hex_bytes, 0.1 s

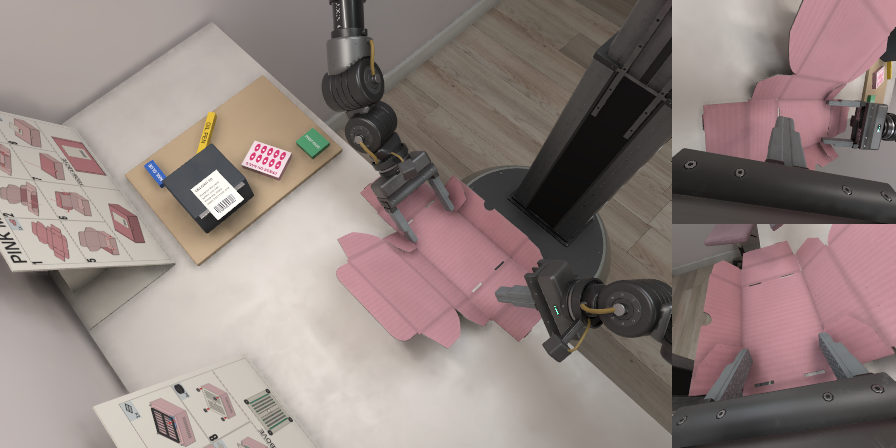R 114 847 372, 50 63 -59, -76 0 -65, 85. L 220 795 212, -58 76 30, -41 -58 70, 0. Base. Camera 864, -7 91 40, 100 7 0

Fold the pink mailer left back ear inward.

8008008008008008003A789E7527C272F7C97B8FEF800800800
